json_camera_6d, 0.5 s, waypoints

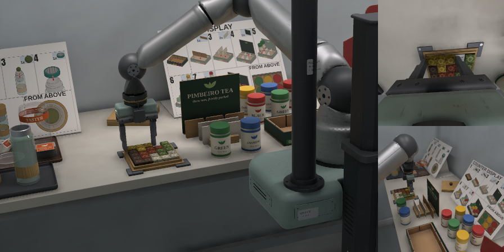R -142 49 1790, 5 94 35, 95 -15 26, 73. Camera 692, -6 -94 -35
{"arm": {"position": [-0.142, 0.049, 1.790], "rotation": [-0.294, -0.320, 0.901, 0.954, -0.151, 0.258], "gripper": 0.073}}

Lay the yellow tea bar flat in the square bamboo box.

{"arm": {"position": [-0.142, 0.051, 1.790], "rotation": [-0.285, -0.314, 0.906, 0.957, -0.151, 0.249], "gripper": 0.063}}
